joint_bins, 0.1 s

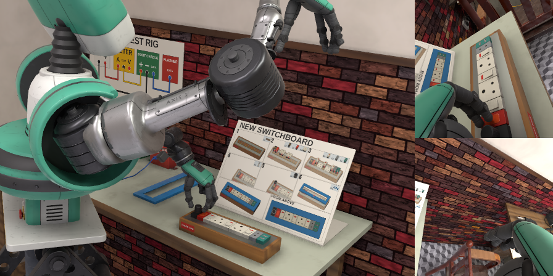R joints 122 37 -70 86 -97 105 -133, 475 -148 607, 0 0 -100, 100 0 0, 96, tips 15 -12 123, 21 106 124, 4 106 125, -13 107 122, -28 104 102. L joints 48 74 -74 112 70 -34 -3, 420 234 73, 0 1 -100, -74 68 1, 30, tips 15 -24 124, 24 -69 125, 6 -69 126, -10 -41 66, -21 -39 60. Torso joints 355. Base. Camera -129 -1068 744, 38 87 -31, 92 -38 6

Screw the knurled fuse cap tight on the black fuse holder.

128 128 128 128 128 128 128 255 128 128 128 128 128 128 128 128 128 128 128 128 128 128 128 121 127 133 135 94 116 177 81 128 128 128 128 128 128 128 128 128 128 128 128 128 128 128 128 128 128 128
